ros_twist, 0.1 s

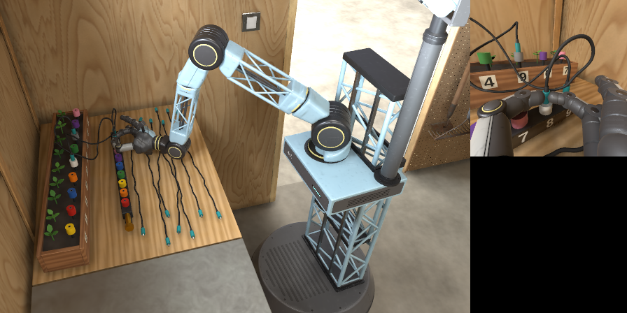R 767 -458 949, 81 -59 -6, -59 -81 -1, 4, tips 0 -19 158, 30 95 176, 0 9 162, -30 108 171. Base. Camera 823 1014 2073, -28 -70 -66, -93 36 2

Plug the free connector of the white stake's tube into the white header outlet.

twist: {linear: {x: 0.000, y: 0.000, z: 0.000}, angular: {x: 0.00, y: 0.00, z: 0.00}}
gripper: {position: 0.000}
thumb: {thumb_x: 0.000, thumb_y: -0.076, thumb_z: 0.040}
index: {index_x: 0.000, index_y: 0.000, index_z: 0.000}
middle: {middle_x: 0.000, middle_y: 0.115, middle_z: 0.080}
ring: {ring_x: 0.000, ring_y: 0.000, ring_z: 0.000}
cmd_vel: {linear: {x: 0.000, y: 0.000}, angular: {z: 0.00}}
